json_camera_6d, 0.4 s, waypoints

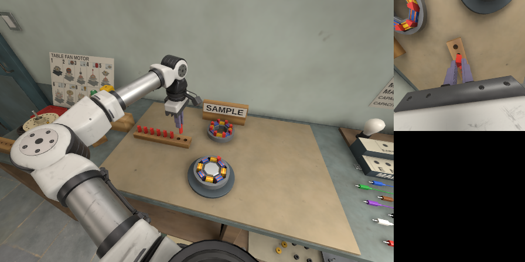R -69 -31 646, 0 73 68, -33 64 -69, 12. Base. Head 14 43. Camera 552, 0 -74 -68
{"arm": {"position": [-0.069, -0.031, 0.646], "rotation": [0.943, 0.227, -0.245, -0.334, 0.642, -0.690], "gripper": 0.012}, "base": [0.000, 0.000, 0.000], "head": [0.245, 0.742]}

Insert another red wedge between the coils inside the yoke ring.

{"arm": {"position": [0.002, 0.003, 0.586], "rotation": [0.687, 0.496, -0.532, -0.727, 0.466, -0.505], "gripper": 0.000}, "base": [0.000, 0.000, 0.000], "head": [0.244, 0.742]}
